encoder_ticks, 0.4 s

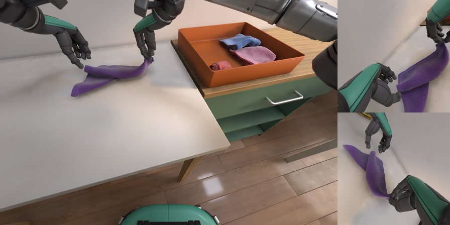R joints 119 17 -88 72 94 -57 3, 663 74 860, 3 4 -100, 60 80 5, 0, tips 15 40 124, 16 57 125, 4 52 126, -13 48 122, -27 50 109. L joints -32 114 63 108 79 -63 46, 619 280 872, 3 -1 -100, -100 -1 -3, 36, tips 15 -21 124, 21 -73 125, 4 -73 125, -12 -73 121, -28 -75 109. Torso joints 81. Base. Head 0 32. Camera 246 0 1086, 59 0 -80, 0 -100 0
3405,2240,1049,2868,3114,1401,2081,0,15,40,124,16,57,125,4,52,126,-13,48,122,-27,50,109,1684,3340,2764,3278,2951,1333,2566,36,15,-21,124,21,-73,125,4,-73,125,-12,-73,121,-28,-75,109,81,0,0,2048,2047,2412

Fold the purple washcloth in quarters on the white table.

3405,2240,1049,2869,3115,1401,2081,0,19,74,106,20,37,117,5,41,120,-13,48,122,-27,50,109,1664,3352,2738,3290,2917,1343,2629,36,15,-21,124,21,-73,125,4,-73,125,-12,-73,121,-28,-75,109,81,0,0,2048,2048,2412
